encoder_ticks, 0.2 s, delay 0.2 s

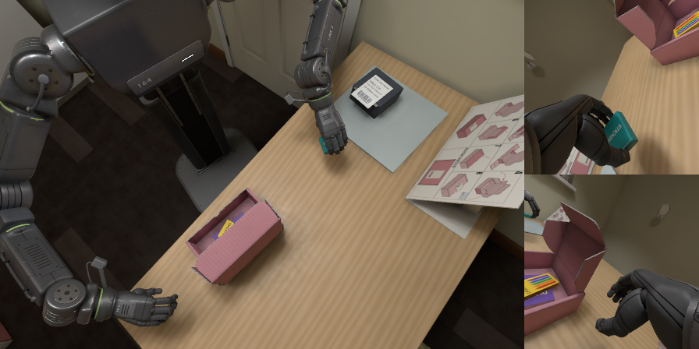R joints 20 59 -24 90 104 -49 -38, 523 -305 950, 6 37 -93, 78 56 28, 36, tips 13 15 105, 17 64 105, 3 63 105, -10 64 102, -23 66 92. L joints 7 72 -37 131 15 -49 44, 432 270 924, 23 14 -96, -91 37 -17, 51, tips 12 -8 105, 18 -71 105, 3 -71 105, -11 -67 102, -23 -67 92. Torso joints 793. Base. Camera 665 -51 1669, -34 14 -93, 57 82 -8
2274,2724,1772,3068,3235,1490,1617,36,13,15,105,17,64,105,3,63,105,-10,64,102,-23,66,92,2122,2870,1623,3537,2215,1490,2554,51,12,-8,105,18,-71,105,3,-71,105,-11,-67,102,-23,-67,92,793,0,0,2048

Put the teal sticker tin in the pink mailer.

2274,2724,1772,3067,3235,1490,1617,36,13,16,104,17,64,105,3,63,105,-10,64,102,-23,66,92,2170,2691,1539,3564,2137,1459,2434,36,13,-29,102,17,-57,104,3,-64,104,-10,-64,102,-23,-67,92,793,0,0,2048
